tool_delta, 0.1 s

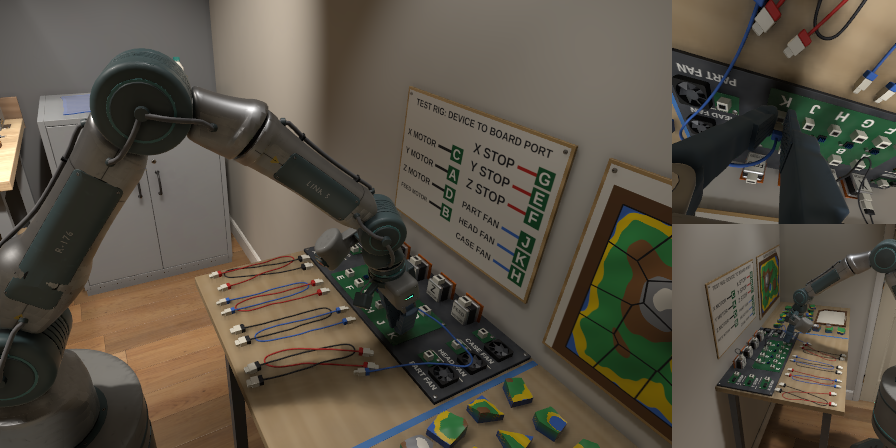R 147 583 662, 25 95 17, -47 -3 88, 10. Base. Camera 628, 2 49 87, 100 -5 0

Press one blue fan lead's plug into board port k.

R499500498500500500496 B500500500
